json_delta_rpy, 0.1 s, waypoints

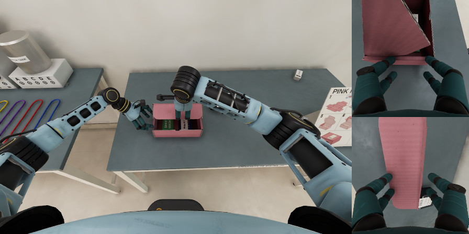R 494 -24 1003, 37 0 -93, 93 1 37, 70, tips 19 -43 131, 19 43 131, -19 43 131, -19 -43 131. L 506 134 879, 1 -60 -80, -100 -2 0, 58, tips 20 37 130, 19 -37 131, -19 -37 131, -19 37 131. Base. Head 0 55. Camera 122 1 1462, 57 0 -82, 0 -100 0

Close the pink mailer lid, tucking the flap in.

{"right": {"position": {"x": 5.0, "y": -5.0, "z": -15.0}, "rotation": {"roll": 0.2, "pitch": -0.4, "yaw": -0.1}, "thumb": {"thumb_x": 0.0, "thumb_y": 0.5, "thumb_z": 0.9}, "index": {"index_x": 0.0, "index_y": 0.3, "index_z": 0.0}, "middle": {"middle_x": 0.0, "middle_y": 0.1, "middle_z": -0.1}, "ring": {"ring_x": 0.0, "ring_y": -0.1, "ring_z": 0.0}}, "left": {"position": {"x": 0.0, "y": -2.0, "z": -10.0}, "rotation": {"roll": 1.3, "pitch": -0.3, "yaw": -0.2}, "grip": 0.51, "thumb": {"thumb_x": -1.1, "thumb_y": 0.3, "thumb_z": 0.6}, "index": {"index_x": 0.0, "index_y": 0.2, "index_z": 0.5}, "middle": {"middle_x": 0.0, "middle_y": -1.0, "middle_z": 0.0}, "ring": {"ring_x": 0.0, "ring_y": 0.3, "ring_z": 0.0}}, "base": {"forward": 0.1, "left": -0.3, "turn_left": 0.0}, "head": {"pan": 0.1, "tilt": -0.1}}
